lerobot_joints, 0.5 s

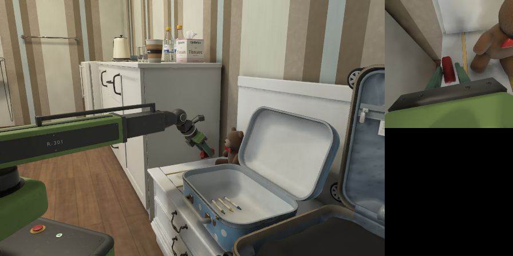R joints 28 152 -5 -50 7, 779 -411 52, 54 -36 -76, -56 -83 0, 38. Torso joints 126. Camera -396 -753 484, 91 33 -25, 34 -94 0
{"j1.pos": 28.3, "j2.pos": 152.1, "j3.pos": -4.8, "j4.pos": -50.0, "j5.pos": 7.3, "grip.pos": 35, "t1.pos": 125.8}

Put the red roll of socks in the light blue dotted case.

{"j1.pos": 28.2, "j2.pos": 149.6, "j3.pos": -4.9, "j4.pos": -49.2, "j5.pos": 7.5, "grip.pos": 33, "t1.pos": 183.9}
